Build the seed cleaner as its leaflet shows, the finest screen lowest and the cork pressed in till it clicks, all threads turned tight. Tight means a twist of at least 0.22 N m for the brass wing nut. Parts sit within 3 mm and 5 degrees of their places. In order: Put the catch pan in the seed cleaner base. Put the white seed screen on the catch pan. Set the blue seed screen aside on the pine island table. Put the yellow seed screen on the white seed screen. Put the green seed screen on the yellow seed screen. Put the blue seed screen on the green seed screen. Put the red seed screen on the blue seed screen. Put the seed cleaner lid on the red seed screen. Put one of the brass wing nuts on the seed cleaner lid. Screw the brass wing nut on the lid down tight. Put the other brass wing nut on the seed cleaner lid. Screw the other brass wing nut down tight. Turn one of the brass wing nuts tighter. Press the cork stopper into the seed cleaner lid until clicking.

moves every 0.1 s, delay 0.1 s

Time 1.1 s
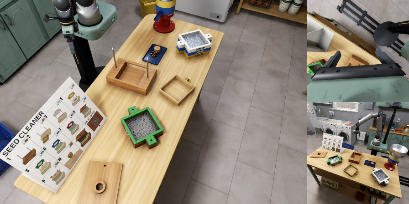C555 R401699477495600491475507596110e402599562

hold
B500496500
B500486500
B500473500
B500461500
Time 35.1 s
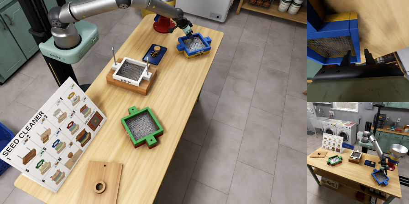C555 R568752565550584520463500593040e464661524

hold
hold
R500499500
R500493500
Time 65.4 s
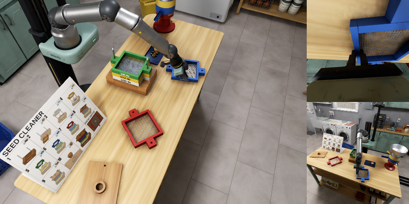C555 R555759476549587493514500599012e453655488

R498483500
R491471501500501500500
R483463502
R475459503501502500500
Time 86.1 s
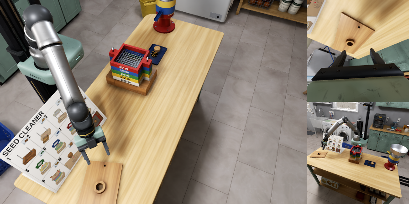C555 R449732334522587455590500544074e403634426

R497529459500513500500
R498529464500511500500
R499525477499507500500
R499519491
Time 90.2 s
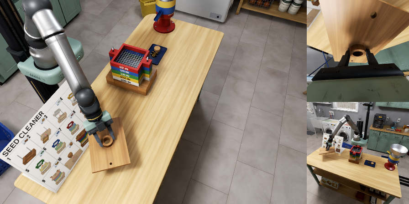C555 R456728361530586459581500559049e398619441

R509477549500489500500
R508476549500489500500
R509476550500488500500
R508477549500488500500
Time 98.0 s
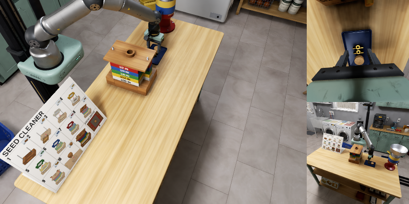C555 R505749524499600500408499540058e436641488

hold
hold
R500500500
hold
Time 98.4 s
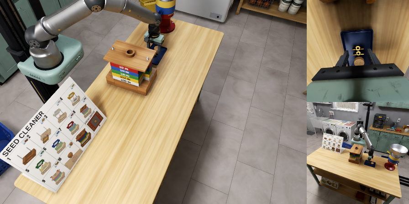C555 R505751525500600500408500540058e438643489

R500504500499499500500
R500511499
R500516500
R499517500
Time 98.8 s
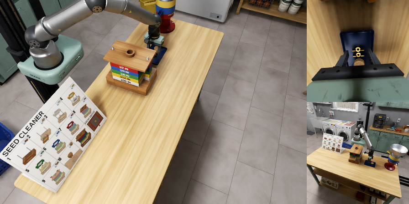C555 R505755525500600500408500539058e439645490

R499513500
hold
hold
R500500500500500500460
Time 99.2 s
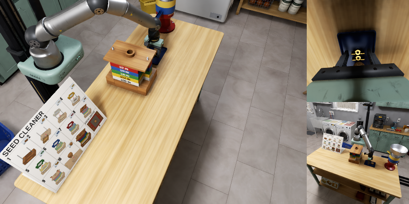C555 R505758525500600500408500539058e440647490

R500500500500499500460
R500500500500499500460
R500500500500500500490
R500499500500500500490
R500492500500500500490
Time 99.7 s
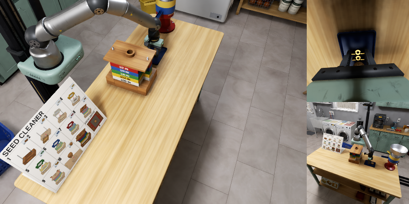C555 R505759525500600500408500539041e440647490

R498484499
R492472498500501500500
R484463497
R476459495500502500500
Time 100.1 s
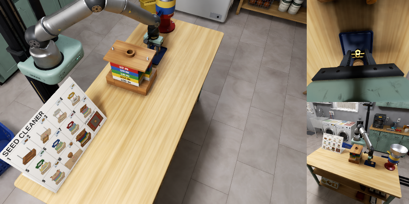C555 R502749524500600500408500539041e434638488

R471460494
R470461494500502501500
R469460494500503501500
R469460493
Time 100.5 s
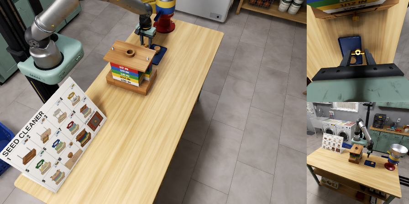C555 R490731521501600500409501542041e420622485

R469460492500502501500
R469461491500503501500
R468462488
R468466481500502501500
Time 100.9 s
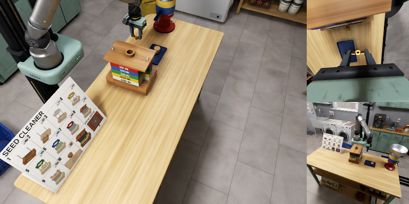C555 R477716518500600499411501545041e407612483

R469470474500503501500
R471474468
R472479464500502500500
R474483460501503500500
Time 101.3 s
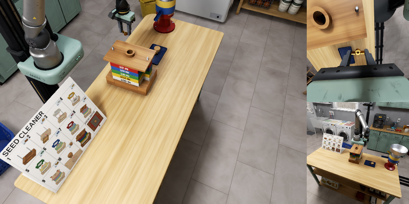C555 R462701505500600500412501548041e382601482

R475486459
R479491464500502501500
R483497471
R490505482
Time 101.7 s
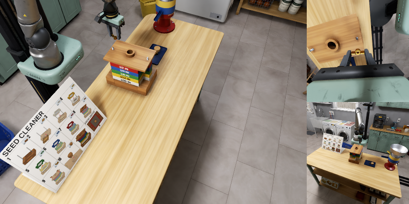C555 R452696488500600500414500551041e369598484

R495510492
R499508497
R500503499
hold
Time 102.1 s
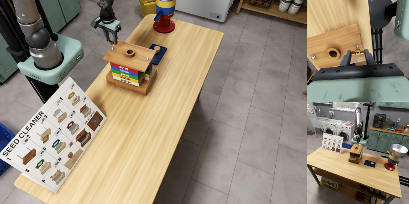C555 R450699485500600500414500551041e370598483

hold
R500503500
R500507500
R501510500
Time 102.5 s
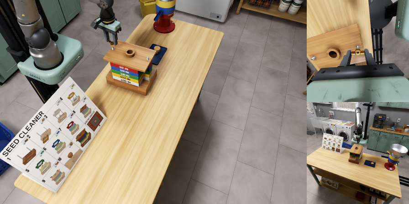C555 R450700485500600500414500551041e371598483

R500510500
R500509500
R500508500
R500506500
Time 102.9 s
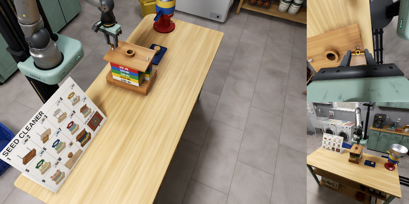C555 R450705485500600500414500551041e373599482

R500504500
R500502500
hold
hold
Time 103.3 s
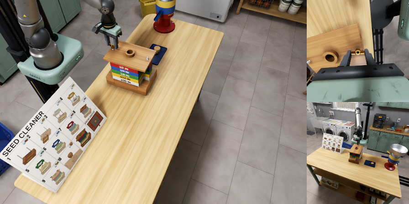C555 R450706485500600500414500551041e374599482

R500501500
R500502500
R500503500
R500503500
R500503500
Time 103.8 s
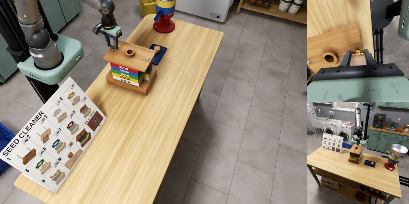C555 R450707485500600500414500551041e374599481

R500503500
hold
R501501500500501500500
hold
hold
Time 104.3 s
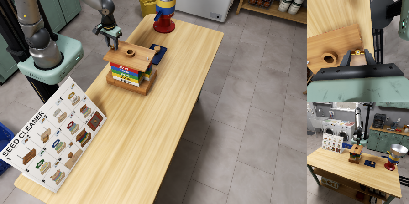C555 R450707485500600500414500552041e375599481

R500500500
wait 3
R501500500500520500500
R501501501500540499500
R501501501500546499500
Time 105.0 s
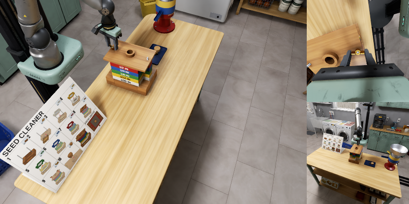C555 R450708485500600500427500569041e374599481

R501501501500547500500
R501501500500548500500
R501501500499547500500
R501501500499547500500
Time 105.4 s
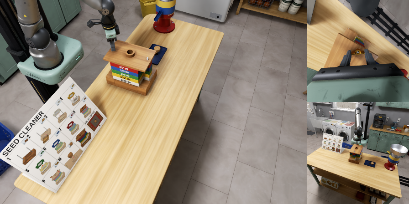C555 R450708485500600500482500598041e375599482

R501501501500547499500
R501501500499547499500
R501501500499544500500
R501501500500527500500
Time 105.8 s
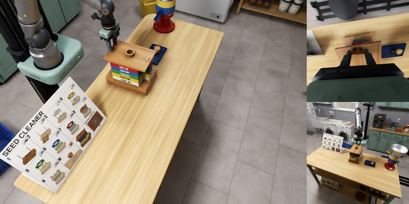C555 R450708485500600500552500585041e375599482

R501501500500509500500
hold
hold
R500500500
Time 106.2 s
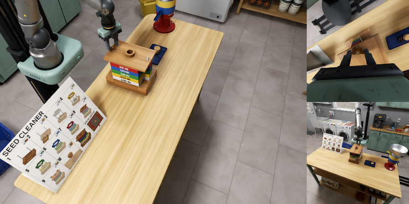C555 R450708485500600500571500570041e375599483

hold
hold
hold
R500500500500500500511
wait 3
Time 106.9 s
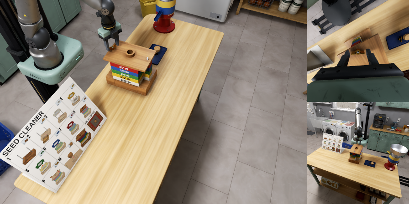C555 R450708485500600500571500570052e374599483

R502499498
R505497491
R504496484
R496498478
R487500478
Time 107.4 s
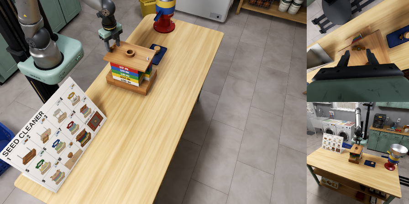C555 R451706481500600500571500570052e375599482

R484500485
R484500495
R484500503
R484500509
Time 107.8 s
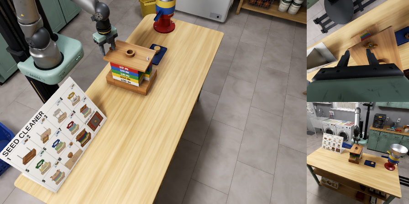C555 R444706475500600500571500570052e368598483

R487500515
R491500518
R498500518
R505501515
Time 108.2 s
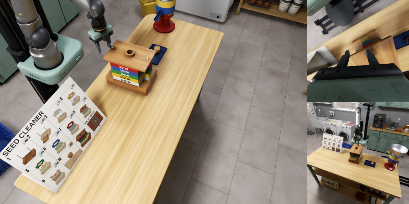C555 R440706481500600500571500570052e364598485

R511501510
R516500505
R519500498
R518500492
